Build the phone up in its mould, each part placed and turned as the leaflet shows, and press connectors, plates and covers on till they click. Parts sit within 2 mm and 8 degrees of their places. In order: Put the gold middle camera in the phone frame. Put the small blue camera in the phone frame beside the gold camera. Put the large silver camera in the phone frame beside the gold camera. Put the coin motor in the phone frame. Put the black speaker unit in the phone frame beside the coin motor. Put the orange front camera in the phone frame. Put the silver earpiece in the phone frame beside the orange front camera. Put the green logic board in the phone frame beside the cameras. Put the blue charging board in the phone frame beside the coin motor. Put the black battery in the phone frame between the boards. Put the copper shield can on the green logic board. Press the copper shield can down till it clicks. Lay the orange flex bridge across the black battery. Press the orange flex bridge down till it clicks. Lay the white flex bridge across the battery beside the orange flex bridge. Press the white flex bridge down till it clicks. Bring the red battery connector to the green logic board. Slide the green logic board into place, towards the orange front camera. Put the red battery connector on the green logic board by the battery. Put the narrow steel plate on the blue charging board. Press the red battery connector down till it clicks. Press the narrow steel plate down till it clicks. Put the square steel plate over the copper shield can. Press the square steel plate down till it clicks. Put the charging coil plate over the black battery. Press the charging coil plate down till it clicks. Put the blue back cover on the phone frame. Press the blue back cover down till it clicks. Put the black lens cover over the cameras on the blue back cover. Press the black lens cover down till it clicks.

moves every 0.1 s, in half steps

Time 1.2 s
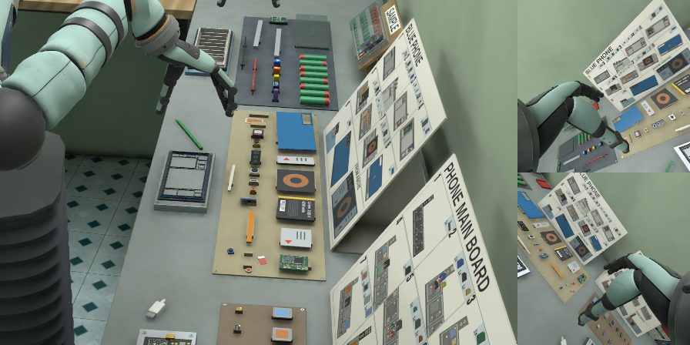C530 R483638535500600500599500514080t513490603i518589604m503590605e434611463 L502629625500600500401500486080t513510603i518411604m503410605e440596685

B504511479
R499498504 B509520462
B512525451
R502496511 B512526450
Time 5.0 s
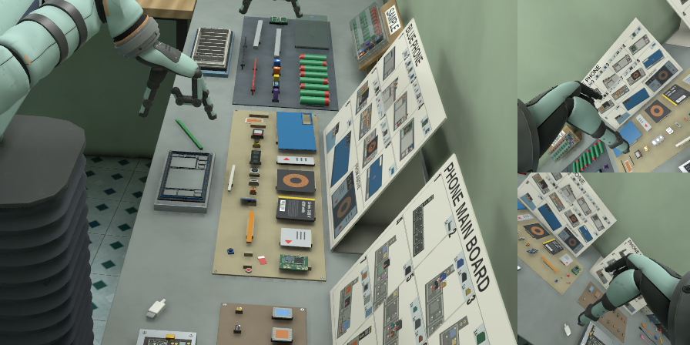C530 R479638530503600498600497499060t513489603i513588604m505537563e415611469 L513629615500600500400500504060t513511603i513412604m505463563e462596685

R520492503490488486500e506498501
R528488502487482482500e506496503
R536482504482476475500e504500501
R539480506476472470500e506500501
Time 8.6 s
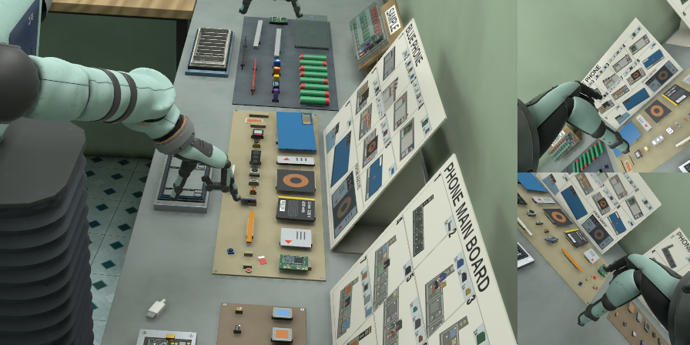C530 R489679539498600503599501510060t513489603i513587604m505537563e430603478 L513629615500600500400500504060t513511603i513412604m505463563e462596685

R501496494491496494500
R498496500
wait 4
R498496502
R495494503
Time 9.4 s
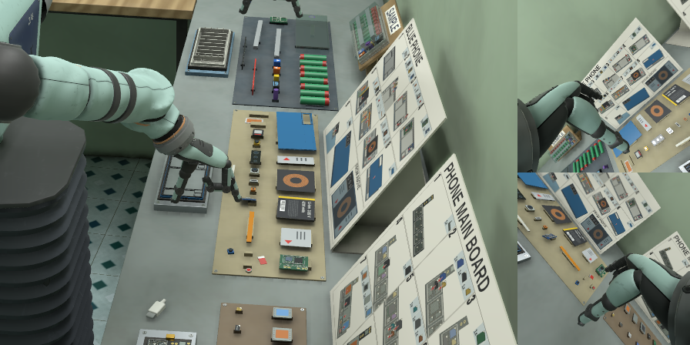C530 R489679538500600500599500511060t513489603i513587604m505537563e430603478 L513629615500600500400500504060t513511603i513412604m505463563e462596685

hold
hold
R500498500t500501500i500499500 L497506504t500499500i500501500
R500502500t500506501i500494500 L495518507t500494501i500507500
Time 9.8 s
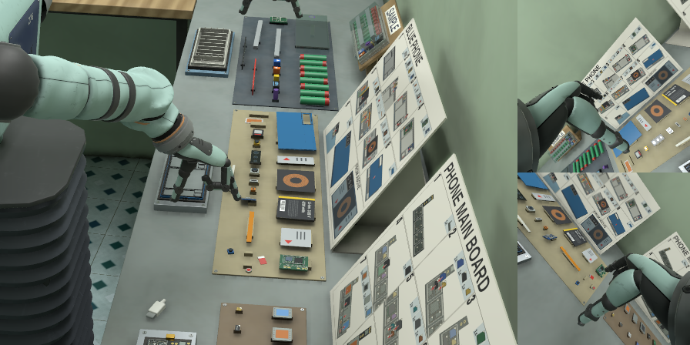C530 R489679539500600500599500511059t513490603i513587605m505537563e430603478 L513630615500600500400500504059t513510603i513413605m505463563e462597686

R502504502t500509499i500489493 L494530511t500491499i500512493
R504506503t500512494i500489490 L494540515500502500500t500488494i500511490
R504508501t500513488i500489487 L493548517t500487488i500510487
R504508501t500511488i501490492 L493552517500502500500t500489488i501510492
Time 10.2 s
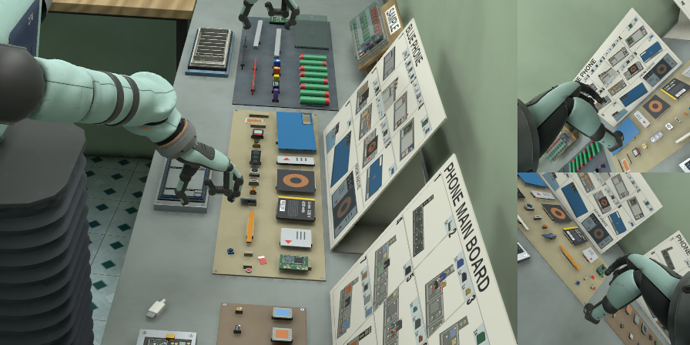C530 R490681539500600500599500511037t513504599i513572596m505537563e431604478 L512639618500600501400500505037t513496599i513428595m505463563e463601690

R504508501t500511492i501490496 L493552517t500489492i501510496
R504508501t501510496i501491499 L493552517t501490496i501509499
R504508501t501510499i501489500 L493552517500502500500t501490499i501511500
R504510501t501511500 L493552517t501489500i500505500
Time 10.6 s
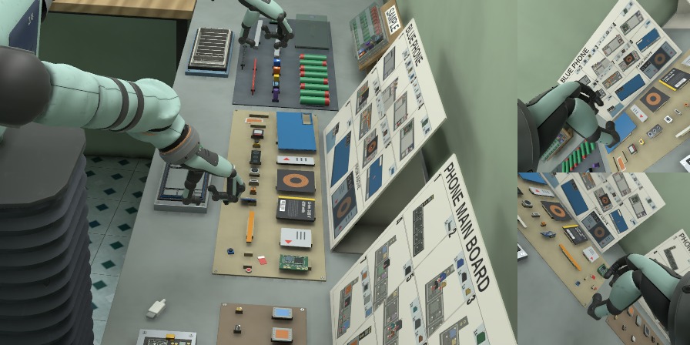C530 R491683539500600500599500511019t514517591i514559592m505537563e433605479 L511652621500600501400500507019t514483591i514441592m505463563e463608694

R504510501 L493552517500502500500i501505500
R504508501i500496500 L493554517i500503500
R504508501t500501500i500499500 L491554517t500504499i501505499m500500499
R502508500t500501498i501492497m500500498 L491552517500502500500t500496496i502512494m500500497
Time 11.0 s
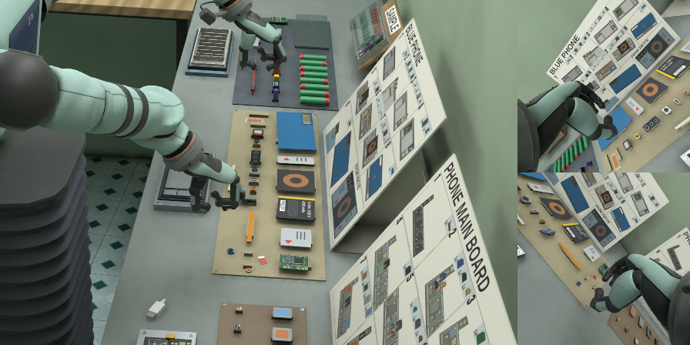C530 R493686538500600500599500511008t514525591i515553592m505537563e435607479 L510664625500600501400500508009t514476591i515446592m505463563e462614698

R502508500t500498500i500499500m500500499 L493552517t500499500i500501500m500500499
R504508501t500501499i500498499 L493552517500502500500i499497502m500500501
R504508501t501509496i501493496m500500499 L493552517t500500501i499494503
R504510501t501502500i500502500m500500501 L493552517498502500500
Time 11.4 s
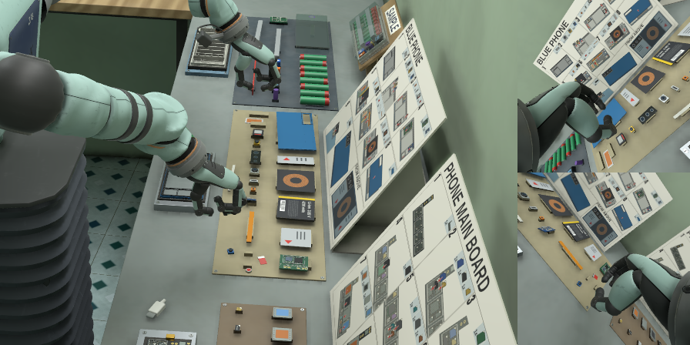C530 R494688538500600500599500511006t514525590i515551591m505537562e436608480 L509675628500600501400500509006t514475591i515448591m505463562e462621701

R504510501t500500501 L493552517
R504508501 L493552517500502500500
R504508501 L492548515
R504508499 L494540513
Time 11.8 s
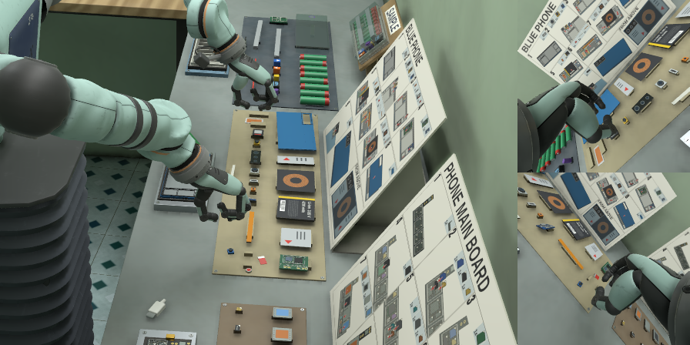C530 R495691539500600500599500511005t515527590i515552591m505537562e438609481 L508687632500600500401500511007t514475590i515446592m505463562e460628704

R502508498 L494528509
R502506500 L495518505
R502504500 L497508504
R500502500
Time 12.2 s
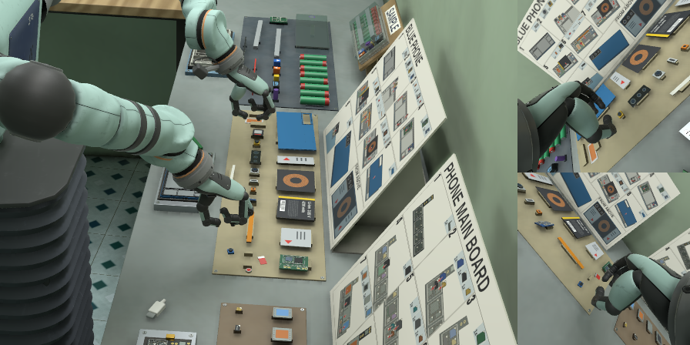C530 R496693538500600500599500511005t515527590i515553591m505537562e439611481 L507694633500600500401500511007t514475590i515446592m505463562e460631705

L498496500
hold
L498496500500502500500
hold
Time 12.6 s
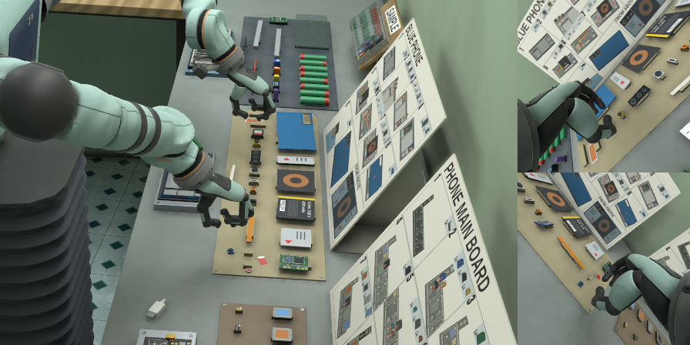C530 R496694538500600500599500511005t515527590i515553591m505537562e439611481 L507693633500600500401500511007t514475590i515446592m505463562e460631705

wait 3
L496496501
L496494501
hold
hold
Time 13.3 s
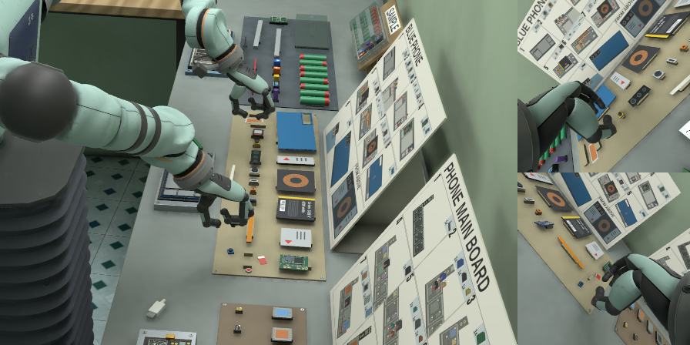C530 R496694538500600500599500511005t515527590i515553591m505537562e439611481 L507693634500600500401500511007t514475590i515446592m505463562e459631705

hold
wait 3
R502508502498498500500 L502506502500498500500
R506520503498496500500 L508516503
R511534506500494500500 L514530504500498500500
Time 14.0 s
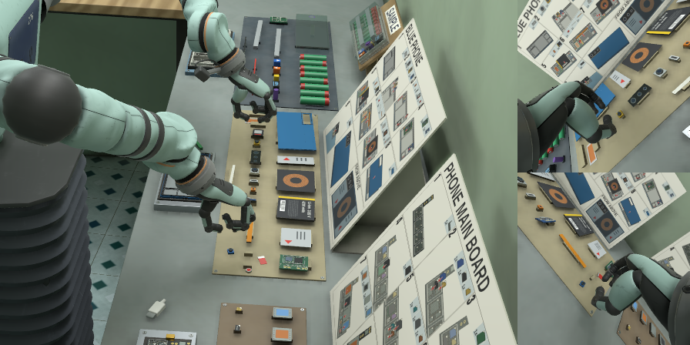C530 R498697539500600499599500513005t515527590i515553591m505537562e441612482 L508696634500600500401500510007t514475590i515446592m505463562e460632705

R515542506500494500500e528522515 L515538506
R512534504500494498500 L513530506500498500500
R505520505500496498500 L508518503
R500508502 L502506500
